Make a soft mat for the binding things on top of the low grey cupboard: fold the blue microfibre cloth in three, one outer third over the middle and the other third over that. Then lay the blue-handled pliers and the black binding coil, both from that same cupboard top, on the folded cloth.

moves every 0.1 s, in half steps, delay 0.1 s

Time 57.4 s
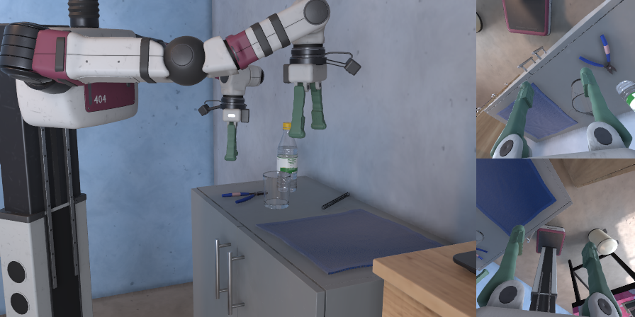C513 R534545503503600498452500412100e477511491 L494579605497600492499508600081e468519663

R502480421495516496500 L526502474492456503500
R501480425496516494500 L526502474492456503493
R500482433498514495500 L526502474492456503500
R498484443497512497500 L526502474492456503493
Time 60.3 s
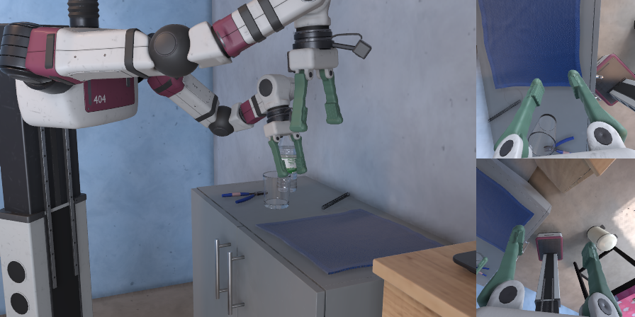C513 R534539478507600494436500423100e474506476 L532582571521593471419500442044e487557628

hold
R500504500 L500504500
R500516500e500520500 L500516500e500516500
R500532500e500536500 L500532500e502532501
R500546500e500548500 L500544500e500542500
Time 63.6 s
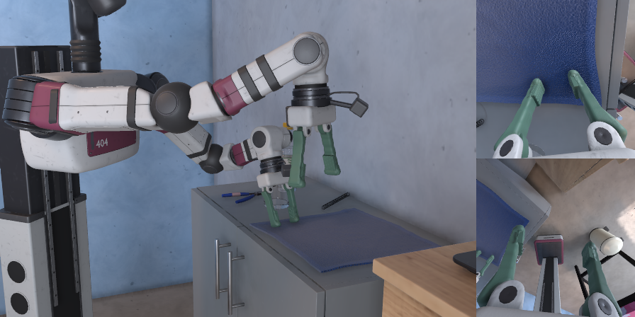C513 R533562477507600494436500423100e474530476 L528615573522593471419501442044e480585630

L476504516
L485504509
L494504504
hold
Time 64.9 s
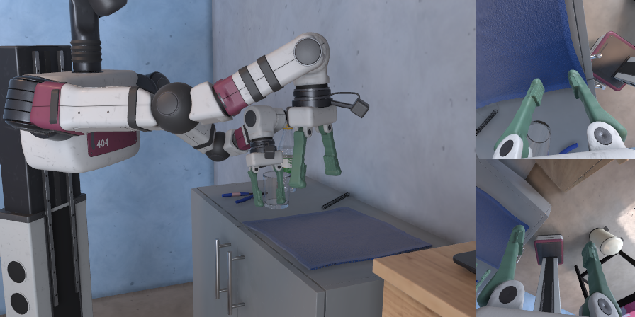C513 R534562477507600494436500423100e474530476 L517602577512595472408500461044e483577638

L442516509507512505500
L461518505507508505500
L480512502
L494504500502500501500
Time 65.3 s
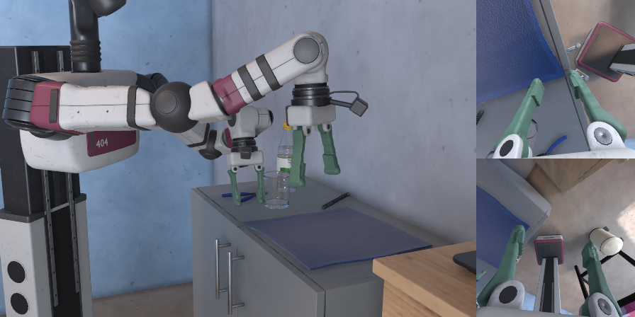C513 R534562478507600494436500423100e474530476 L505604579508596474404500470044e478578642

L499500502502500501500
hold
L502502496
L507514483494500498500
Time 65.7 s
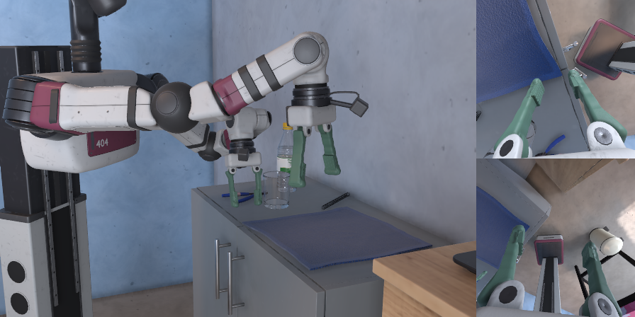C513 R534562478507600494436500423100e474530476 L504605579508597475404500471044e478578641

L510524470488500497500
L513530464486500497500
L512532466489500495500
L507532479493500497500
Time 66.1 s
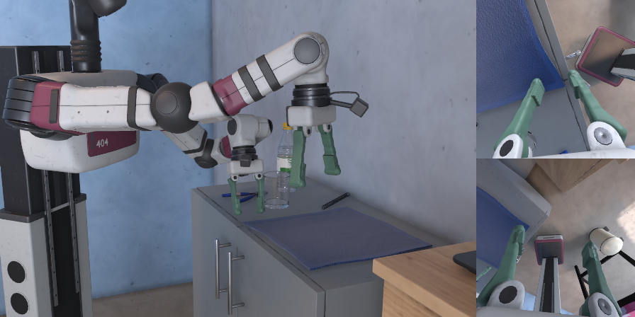C513 R534562478507600494436500423100e474530476 L506609574509595469404500471044e475584637

L503528493496500498490
L504516500
L507506503500500500481
L511504505
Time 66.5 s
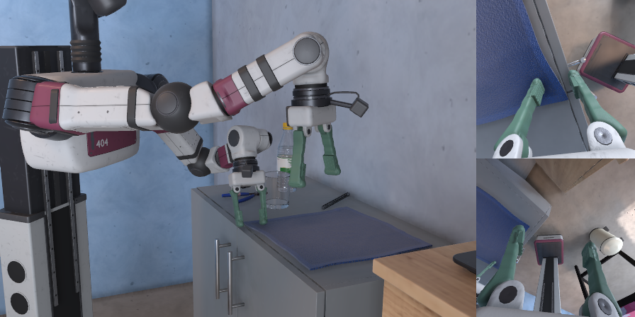C513 R533562478507600494436500423100e474530476 L507615571511593465404500471044e471588634

L512504503500500500473
L512504503
L511502505499498502476
L509502504
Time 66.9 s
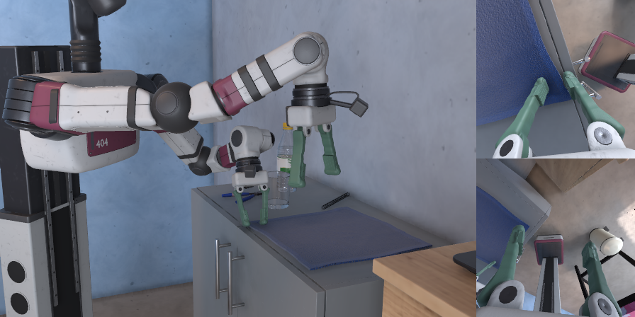C513 R534562478507600494436500423100e474530476 L510615571511593465404501471024e472588635

L507502503500500500492
L507500503
L509500504500500500495
hold
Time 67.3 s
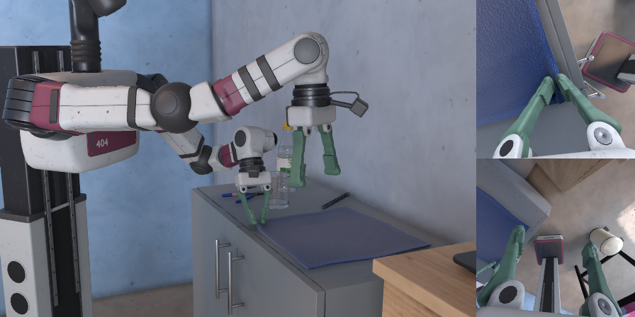C513 R533562478507600494436500423100e474530476 L511615572511593465404500471005e472587635

hold
hold
L507482505506500502500
L516460509512500503500
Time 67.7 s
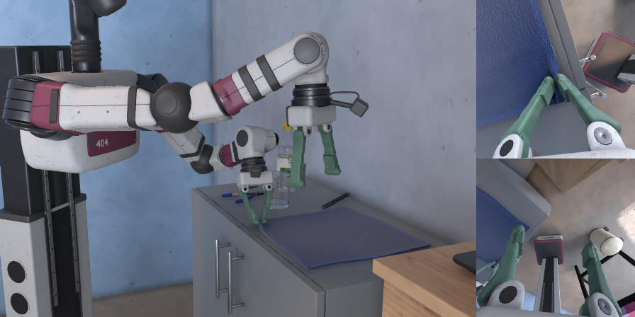C513 R534562478507600494436500423100e474530476 L512615573511593465404500471003e473587635

L527448513514500503500
L534444518513500505500
L544448525509500504500
L553460528
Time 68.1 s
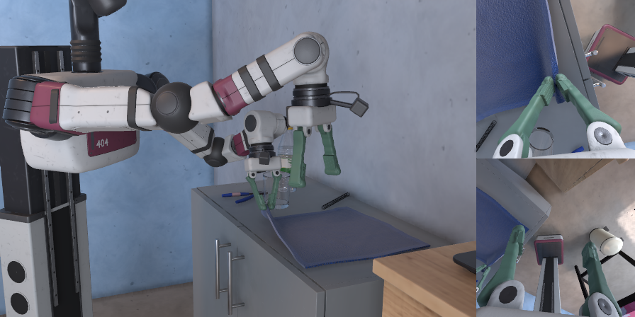C513 R534562477507600494436500423100e474530476 L518605575508596474404500471003e484580633

L559476531
L561492530
L559514529
L556530527
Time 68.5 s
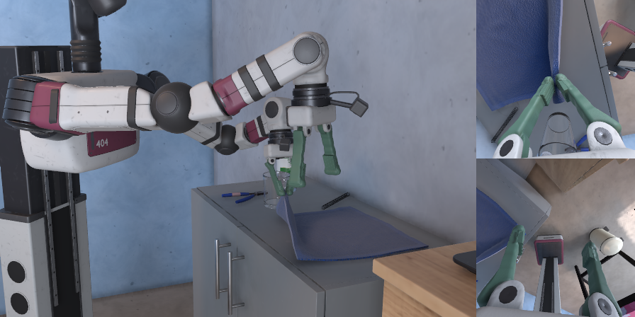C513 R534562478507600494436500423100e474530476 L530599582506597475404499471003e490572635

L543540522
L531544515
L520544510
L510540506501500498517
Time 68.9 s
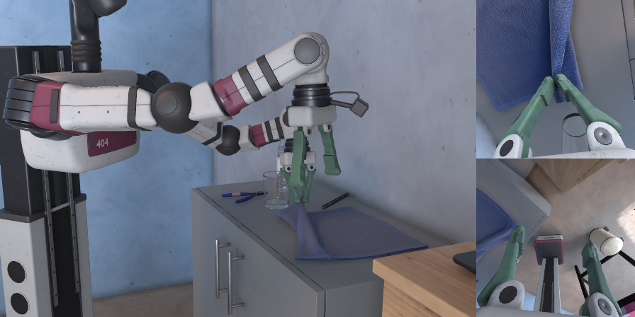C513 R534562478507600494436500423100e474530476 L540607587507597475404499471003e491573633

L506524502
L504508502501500498531
hold
L502498501500500500533
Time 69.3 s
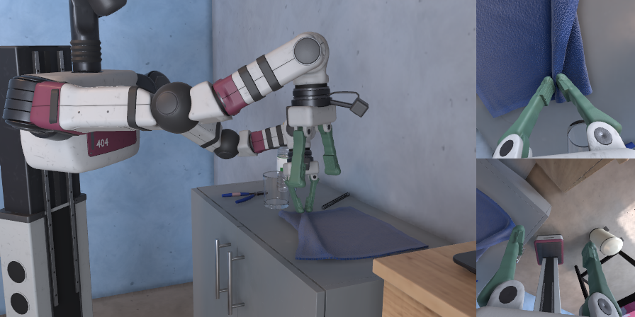C513 R534562478507600494436500423100e474530476 L542612588507597475404500471007e490575632

L502496501
L502496501
hold
L500498500
